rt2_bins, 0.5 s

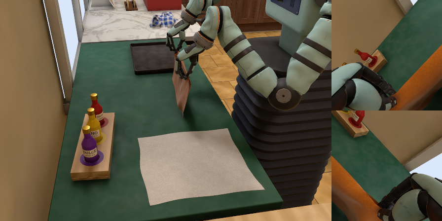R 400 -150 161, -7 1 -100, 100 -4 -7, 0, tips 10 36 102, 16 45 106, 3 47 104. L 410 67 160, -8 0 -100, -100 5 8, 0, tips 13 -37 102, 18 -46 106, 3 -46 103. Base. Camera 623 926 604, -14 -82 -55, -99 16 0

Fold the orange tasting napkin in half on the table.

0 174 126 112 130 163 128 255 128 128 128 128 128 128 128 128 128 174 125 112 131 163 128 255 128 128 128 128 128 128 128 128 128 128 128 128
